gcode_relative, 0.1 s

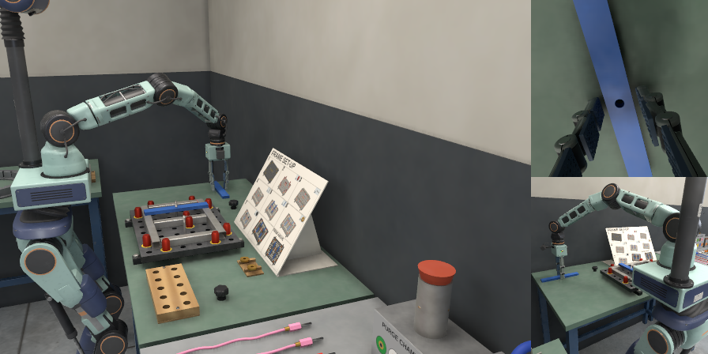R 612 274 824, 0 0 -100, 100 1 0, 42. Base. Camera 144 -1626 1454, 32 90 -29, 94 -34 -1

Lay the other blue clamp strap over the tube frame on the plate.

G91 G1 X0.0 Y0.0 Z0.0 A0.0 B0.0 C0.0 S1.9
